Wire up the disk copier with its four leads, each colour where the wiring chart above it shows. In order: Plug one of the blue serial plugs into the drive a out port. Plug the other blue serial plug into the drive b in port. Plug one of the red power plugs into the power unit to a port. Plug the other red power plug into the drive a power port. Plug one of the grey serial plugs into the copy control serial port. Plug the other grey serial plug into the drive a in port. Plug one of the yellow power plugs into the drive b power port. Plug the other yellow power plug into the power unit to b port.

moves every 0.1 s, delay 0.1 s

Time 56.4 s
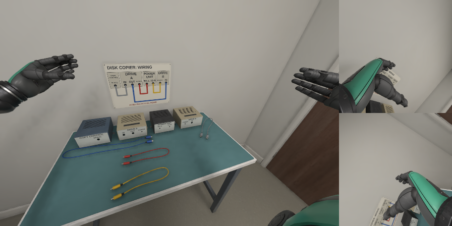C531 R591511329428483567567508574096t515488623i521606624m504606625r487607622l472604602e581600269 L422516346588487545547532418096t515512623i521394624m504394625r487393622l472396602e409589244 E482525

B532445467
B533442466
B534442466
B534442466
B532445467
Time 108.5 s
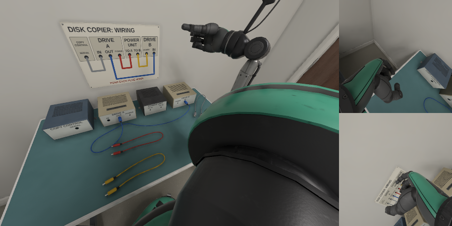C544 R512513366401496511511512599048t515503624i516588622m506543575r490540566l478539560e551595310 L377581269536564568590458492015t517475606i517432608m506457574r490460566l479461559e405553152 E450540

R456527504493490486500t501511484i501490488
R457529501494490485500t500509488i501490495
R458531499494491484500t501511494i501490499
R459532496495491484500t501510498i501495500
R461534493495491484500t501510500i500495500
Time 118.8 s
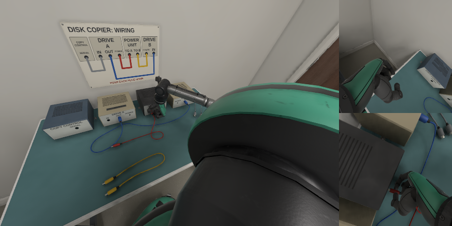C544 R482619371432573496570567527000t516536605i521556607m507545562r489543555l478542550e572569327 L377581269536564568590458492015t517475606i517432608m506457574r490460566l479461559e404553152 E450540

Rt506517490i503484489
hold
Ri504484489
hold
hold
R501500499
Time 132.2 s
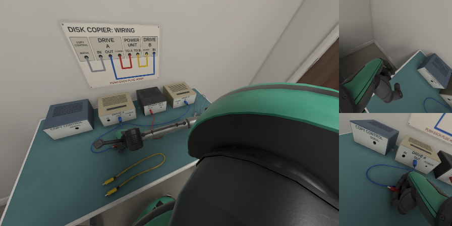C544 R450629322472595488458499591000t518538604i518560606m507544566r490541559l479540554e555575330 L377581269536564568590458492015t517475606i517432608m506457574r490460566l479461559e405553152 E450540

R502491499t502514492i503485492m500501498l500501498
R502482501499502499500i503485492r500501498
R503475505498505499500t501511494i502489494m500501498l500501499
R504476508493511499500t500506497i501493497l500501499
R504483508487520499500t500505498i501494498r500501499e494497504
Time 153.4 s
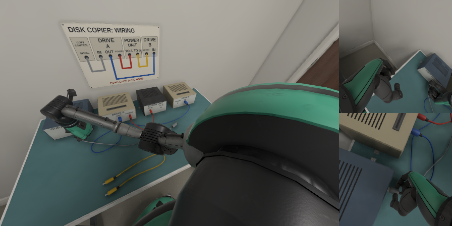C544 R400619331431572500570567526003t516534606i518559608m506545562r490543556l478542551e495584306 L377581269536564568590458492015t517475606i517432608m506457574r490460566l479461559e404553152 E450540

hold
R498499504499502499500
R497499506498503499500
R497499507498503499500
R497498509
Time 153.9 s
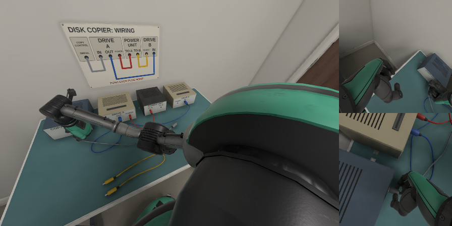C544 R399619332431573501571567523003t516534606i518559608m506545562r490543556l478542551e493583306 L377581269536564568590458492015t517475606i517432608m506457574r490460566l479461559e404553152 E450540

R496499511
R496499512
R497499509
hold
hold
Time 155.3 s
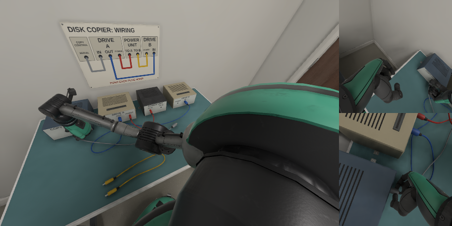C544 R399619332432573501572567521003t516534606i519559608m506545562r490543556l478542551e493582305 L377581269536564568590458492015t517475606i517432608m506457574r490460566l479461559e405553152 E450540

hold
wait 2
Rt502515492i503483489m500500501r500500501l500500501
Rt501506496i501493495m500499505r500499504
Rt500496500i499505499m500499506r500498508l501497505
Rt500492501i498509499m500498508r500499506l501497507
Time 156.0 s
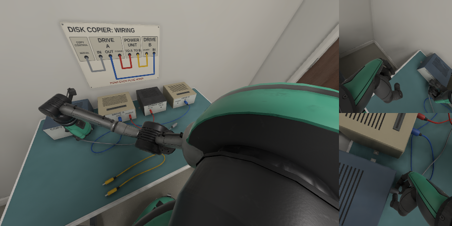C544 R399619332432573501572566521003t517534606i519559608m506545564r490542557l478542551e493582305 L377581269536564568590458492015t517475606i517432608m506457574r490460566l479461559e405553152 E450540

Rt500491502i499509500m500499507l501498506
Rt500494501m500500505r500500502
Rt500499499i500502500m500501503r500500503l500500502
Rt500501499
R504496499i500499500r501499503
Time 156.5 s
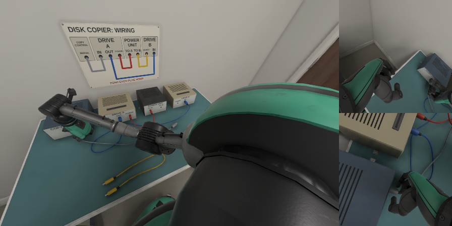C544 R399619332432573501572566521016t517524607i517569608m506543574r490541564l479539559e493582305 L377581269536564568590458492015t517475606i517432608m506457574r490460566l479461559e405553152 E450540

R513488498501499500500
R522483500502495501500r500499500
R529481503504488503500r500500499e532514515
R535481506505482506500e543515519
R540482508505478509500e552515519
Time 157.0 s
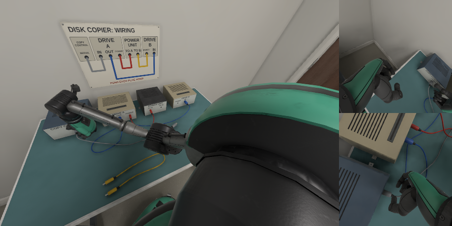C544 R408613332430572498568567529015t517526606i517568608m506544574r490540567l478539559e501587309 L377581269536564568590458492015t517475606i517432608m506457574r490460566l479461559e405553152 E450540

R542483510504477510500e556511517
R543484511502477510500
R544484512502477509500
R546484514504478508500
R547484515506480507500
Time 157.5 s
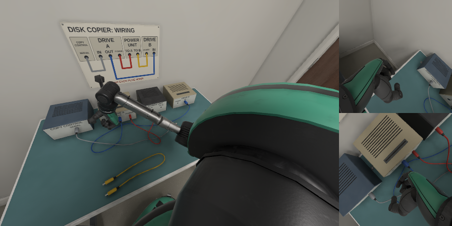C544 R430603336426560472538573557015t517526606i517568608m506544574r490540566l478539559e531592317 L377581269536564568590458492015t517475606i517432608m506457574r490460566l479461559e405553152 E450540

R549483516507483505500
R551483516509486504500
R552483516512489503500
R552483516514491503500
R552483516514492504500
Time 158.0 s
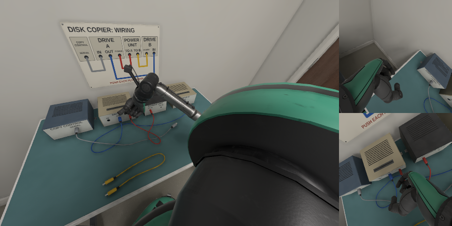C544 R457594343431560460511564576015t517526606i517568608m506544574r490540566l478539559e561586318 L377581269536564568590458492015t517475606i517432608m506457574r490460566l479461559e405553152 E450540

R551484516513492505500
R549485516511492506500
R543488515509491506500
R533492512506491506500
R520496508503493505500
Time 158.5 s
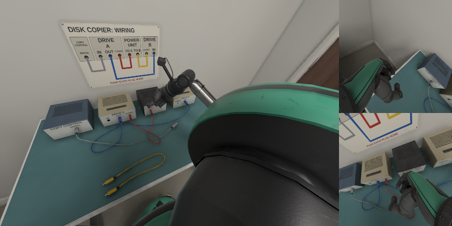C544 R483585352432562462492545589015t517526606i517568608m506544574r490540566l478539559e581584303 L377581269536564568590458492015t517475606i517432608m506457574r490460566l479461559e404553152 E450540

R508499503501497502500
hold
R500500500
hold
hold
B500499497
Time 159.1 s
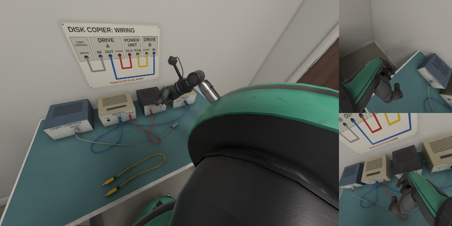C544 R488584353431561460485542589015t517526606i517568608m506544574r490540566l478539559e582585300 L377581269536564568590458492015t517475606i517432608m506457574r490460566l479461559e405553152 E450540

B499496486
B498492472
B497488458
B496485446
B495482436
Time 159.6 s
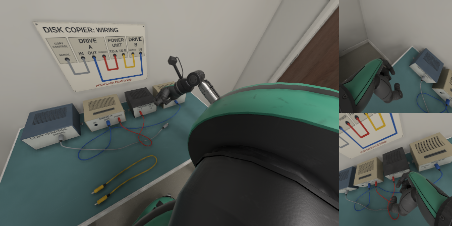C544 R488584353432561460485542589015t517526606i517568608m506544574r490540566l478539559e580585301 L377581269536564568590458492015t517475606i517432608m506457574r490460566l479461559e406553149 E450540

B494480431
B494480429
B495480430
B495481434
B495484442
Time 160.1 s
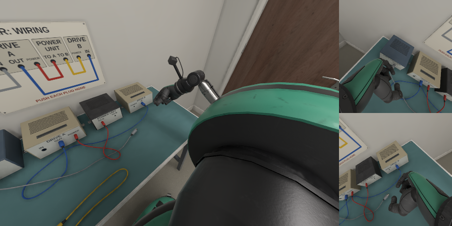C544 R488584353431560460485542589015t517526606i517568608m506544574r490540566l478539559e579585301 L377581269536564568590458492015t517475606i517432608m506457574r490460566l479461559e405553149 E450540

B496487453
B498491467
B499495482
hold
hold
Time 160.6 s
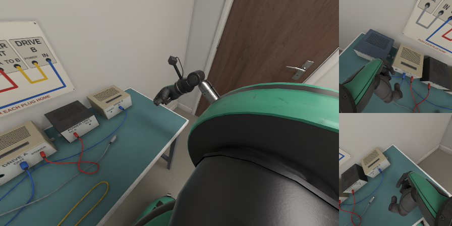C544 R488584353431560460485542589015t517526606i517568608m506544574r490540566l478539559e581585299 L377581269536564568590458492015t517475606i517432608m506457574r490460566l479461559e404553152 E450540

hold
hold
hold
E507501
E527503
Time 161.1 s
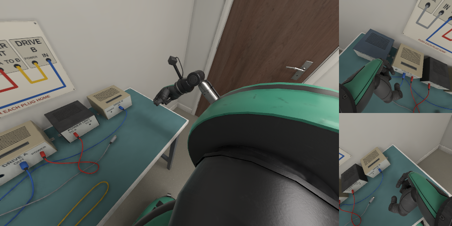C544 R488584353431560460485542589015t517526606i517568608m506544574r490540566l478539559e582585299 L377581269536564568590458492015t517475606i517432608m506457574r490460566l479461559e404553152 E450540

E557506
E591509
E619513
E640515
E650516
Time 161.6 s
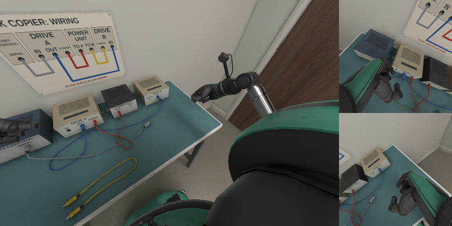C548 R538583349421561490522542588015t517526606i517568608m506544574r490540566l478539559e602584262 L402580316560564548580458457015t517475606i517432608m506457574r490460566l479461559e381551197 E474543

E648516
E635515
E612512
E580509
hold
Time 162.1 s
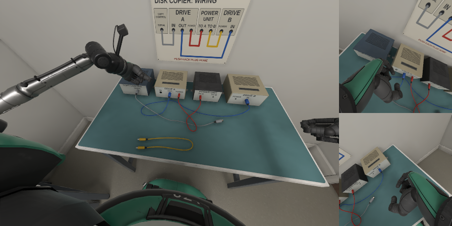C553 R607582295435561545575542551015t517526606i517568608m506544574r490540566l478539559e597583188 L483578361577564496530458415015t517475606i517432608m506457574r490460566l479461559e389550287 E516547

hold
hold
hold
hold
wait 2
L510503494501501501500
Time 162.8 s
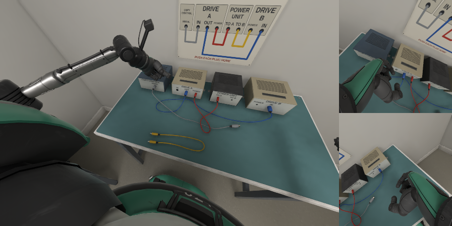C554 R613581284440561552580542543015t517526606i517568608m506544574r490540566l478539559e592582178 L497578362576564488521458412015t517475606i517432608m506457574r490460566l479461559e395550298 E522548

L521506487502502503500
L533510480503502503500
L543513476505502503500
L549516472506502502500
L552517470507502500500
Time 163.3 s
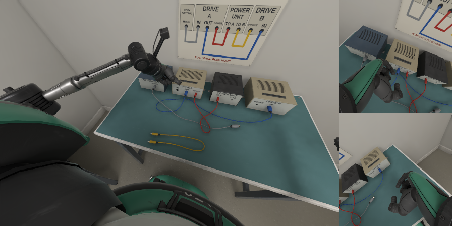C554 R613581284440561552580542543015t517526606i517568608m506544574r490540566l478539559e592582178 L511583354573568489520463409015t517475606i517432608m506457574r490460566l479461559e403557303 E522548

L553519468507503500500e539528510
L553519467507503500500e543525508
L552519468507504502500e547524506
L550519468507505506500e551520505
L548520468507505510500e556514505
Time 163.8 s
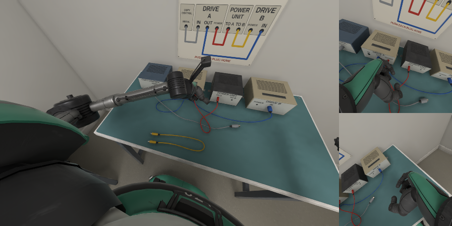C554 R613581284440561552580542543015t517526606i517568608m506544574r490540566l478539559e592582178 L539593338571570493515475404015t517475606i517432608m506457574r490460566l479461559e426572308 E522548

L545519469507506514500e559507504
L542520471506507518500e561502502
L539520473506506520500e563497499
L536521475506506519500e559495494
L532522479506505517500e552494490
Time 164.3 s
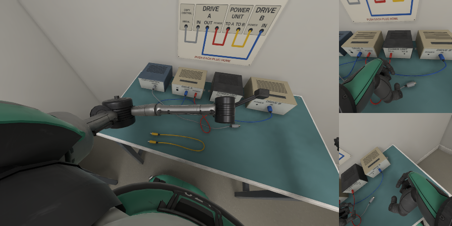C554 R613581284440561552580542543015t517526606i517568608m506544574r490540566l478539559e592582178 L563605322548588496509490401015t517475606i517432608m506457574r490460566l479461559e458575309 E522548

L523521487506504512500
L515518495505503507500
L507511499502502503500
L501504500
L499500500500500500500
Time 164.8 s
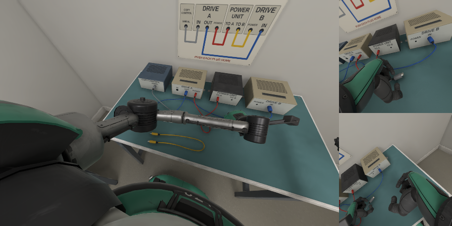C554 R613581284440561552580542543015t517526606i517568608m506544574r490540566l478539559e592582178 L573615316529596501503500400015t517475606i517432608m506457574r490460566l479461559e475574305 E522548

hold
hold
L500500500
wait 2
L499507505
L498515510
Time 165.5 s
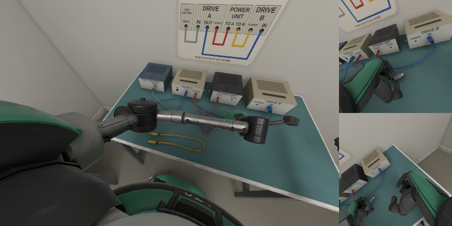C554 R613581284440561552580542543015t517526606i517568608m506544574r490540566l478539559e592582178 L573616316529596501503500400015t517475606i517432608m506457574r490460566l479461559e475574305 E522548

L498519511500499499500
L499518508
L499515505
L499510502
L499505500
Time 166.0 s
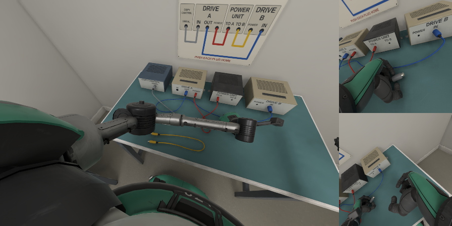C554 R613581284440561552580542543015t517526606i517568608m506544574r490540566l478539559e592582178 L573625321530595501504500400015t517475606i517432608m506457574r490460566l479461559e474576304 E522548

hold
hold
Lt499500501
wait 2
L500501500t500495501i501504501
L500499501
L500499501i501505500
Li500505500
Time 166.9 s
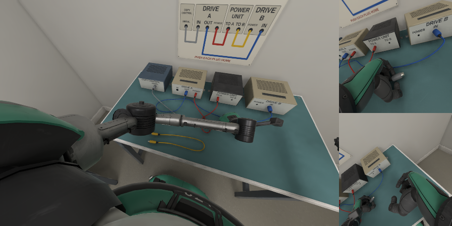C554 R613581284440561552580542543015t517526606i517568608m506544574r490540566l478539559e592582178 L573624321530595501504500400010t518471607i518435608m506457574r490460566l479461559e474577304 E522548

Lt500499500i500505500
Lt500498500i500505500
Lt500500499i500501499
Lt500498498i501503498r500500499
Lt500495497i501505497m500500497r500500497l500500498
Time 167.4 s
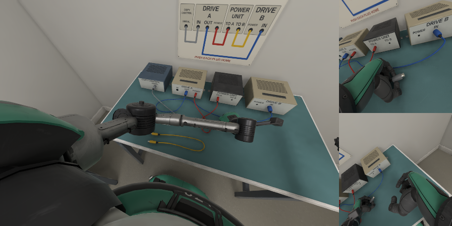C554 R613581284440561552580542543015t517526606i517568608m506544574r490540566l478539559e592582178 L573624321530595501504500400005t518469607i518440608m507457574r490460566l479461559e474576304 E522548

Lt500493497i501507497l501500497
L500499499m500500497r500500497
Lt501493498i502508497m500500497r500500497l501499497
Li502509496m500500497
L500499500m500500497r500500497l500500498
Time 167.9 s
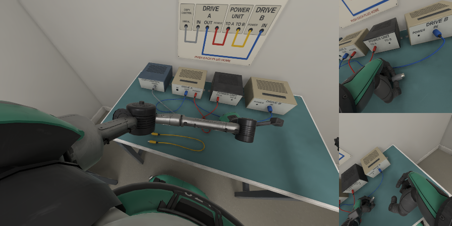C554 R613581284440561552580542543015t517526606i517568608m506544574r490540566l478539559e592582178 L573624321530595501504500400003t518467606i518441608m507457570r490460562l479461556e474577304 E522548

Lt501493497m500500497r500499497l500500498
hold
L498497497t501488494i502512493m500500497r500499498l500499498e499497503
L495492492t502483490i503517489m500499498r500499498
L488487487499499500500m500499498l500499499
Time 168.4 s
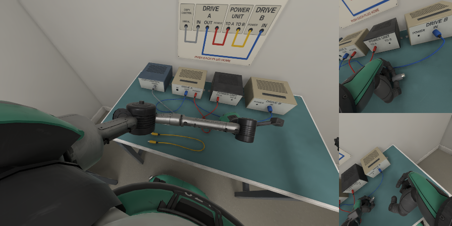C554 R613581284440561552580542543015t517526606i517568608m506544574r490540566l478539559e592582178 L572624320530595501504500400003t518467606i520441608m507457565r490459558l479460553e474576304 E522548

L479483483498497500500t503482491i502518489r500499499l500499499
L471481479497494498500m500499499r500499499
L464480476496490494500t502483491e473509501
L459480474497487488500e465511499
L456482473500487484500e459513495
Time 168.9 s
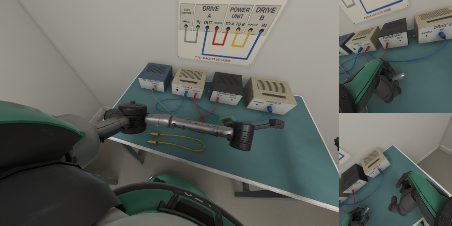C554 R613581284440560552580542543015t517526606i517568608m506544574r490540566l478539559e592582178 L560615310534594500513496401003t518466606i518441608m507455563r490458556l478459551e464579305 E522548

L456485476503487481500e456514492
L456487482505486479500e455511490
L457491491505484479500
L457493502504481481500e454513478
L460496516500480485500e456516469
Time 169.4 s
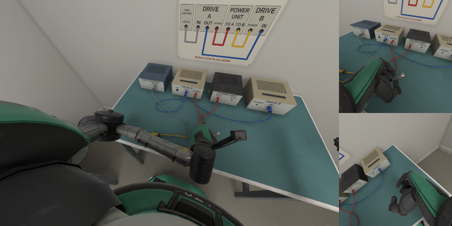C554 R613582284440560552580542543015t517526606i517568608m506544574r490540566l478539559e592583178 L535606301565573521539492408003t518466606i518441608m507455563r490458556l478459551e436586298 E522548

L465499529494480491500e463514466
L470503539488481496500e475510471
L475505545484484499500e486503485
L480507548481486500500e494498500
L483507550480488500500e500495508
